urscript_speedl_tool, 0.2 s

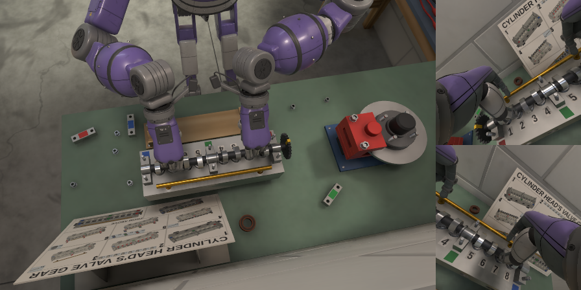R -85 695 236, 0 100 0, 18 0 -98, 19, tips 16 23 124, 15 71 126, 6 44 74, -10 40 66. L 91 693 267, 0 100 -1, -18 1 98, 18, tips 15 -23 124, 15 -70 125, 6 -43 74, -10 -40 66. Base. Camera 868, 2 93 36, 100 -3 0

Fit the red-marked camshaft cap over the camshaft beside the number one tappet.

speedl(in_tool([-0.058, -0.036, -0.010, 0.00, 0.00, 0.26]), a=5) # right
rq_move(181) # right
set_thumb([0.000, -0.044, 0.002]) # right
set_index([-0.001, 0.036, 0.001]) # right
set_middle([0.000, 0.000, 0.000]) # right
set_ring([0.000, 0.000, 0.000]) # right
speedl(in_tool([0.000, 0.000, 0.000, 0.00, 0.00, 0.00]), a=5) # left
rq_move(207) # left
set_thumb([0.000, 0.000, 0.000]) # left
set_index([0.000, 0.000, 0.000]) # left
set_middle([0.000, 0.000, 0.000]) # left
set_ring([0.000, 0.000, 0.000]) # left
set_base([0.000, 0.000, 0.00])
